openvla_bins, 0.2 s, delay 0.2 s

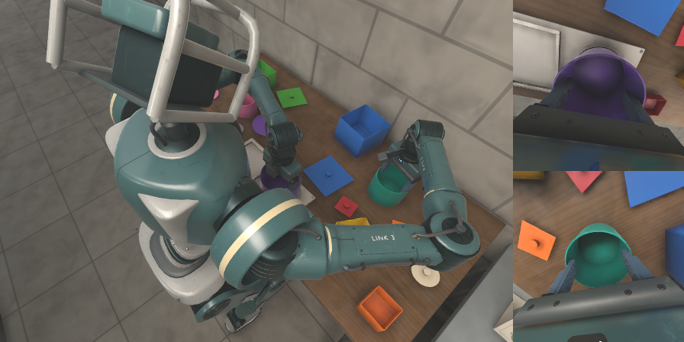R 424 25 854, 3 57 82, -40 -75 53, 80. L 73 31 848, 3 56 83, 63 63 -45, 89. Base. Camera 811, -2 -56 -83

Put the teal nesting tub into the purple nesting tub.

128 128 128 128 128 128 192 127 129 130 128 128 128 213 128 128 128
